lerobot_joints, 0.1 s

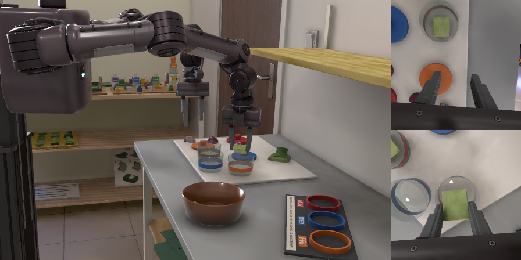R joints 99 -6 -115 51 -70 24 76, 584 46 99, 2 8 -100, 96 -26 0, 37. L joints 112 67 -113 113 -75 13 56, 439 272 134, 3 -19 -98, -99 -17 1, 46. Torso joints 700. Base. Camera 435 -1265 490, 1 97 -25, 100 0 2
{"right_j1.pos": 98.9, "right_j2.pos": -6.4, "right_j3.pos": -114.7, "right_j4.pos": 51.3, "right_j5.pos": -70.0, "right_j6.pos": 24.0, "right_j7.pos": 76.1, "right_grip.pos": 34, "left_j1.pos": 111.8, "left_j2.pos": 67.5, "left_j3.pos": -113.3, "left_j4.pos": 113.3, "left_j5.pos": -74.6, "left_j6.pos": 12.8, "left_j7.pos": 56.0, "left_grip.pos": 42, "t1.pos": 700.3, "forward.pos": 0.0, "left.pos": 0.0, "turn_left.pos": 0.0}

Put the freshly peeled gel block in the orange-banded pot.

{"right_j1.pos": 96.1, "right_j2.pos": -7.6, "right_j3.pos": -115.8, "right_j4.pos": 48.8, "right_j5.pos": -68.1, "right_j6.pos": 22.9, "right_j7.pos": 75.5, "right_grip.pos": 30, "left_j1.pos": 111.8, "left_j2.pos": 67.4, "left_j3.pos": -113.3, "left_j4.pos": 113.4, "left_j5.pos": -74.6, "left_j6.pos": 12.8, "left_j7.pos": 56.1, "left_grip.pos": 42, "t1.pos": 700.4, "forward.pos": 0.0, "left.pos": -0.2, "turn_left.pos": 0.0}
